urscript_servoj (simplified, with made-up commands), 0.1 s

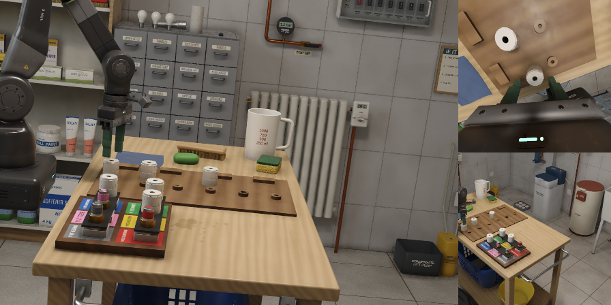R joints -16 20 125 0 35 37, 332 9 931, 0 0 -100, -36 -93 0, 58. Torso joints 476. Base. Camera 502 -1957 1447, 7 97 -24, 99 -4 10
servoj([-0.2770, 0.3425, 2.1856, -0.0023, 0.6127, 0.6458])
rq_move(120)
set_torso([0.476])
set_base([0.000, 0.000, 0.0000])

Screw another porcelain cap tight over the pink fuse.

servoj([-0.2736, 0.3745, 2.1935, -0.0027, 0.5727, 0.6427])
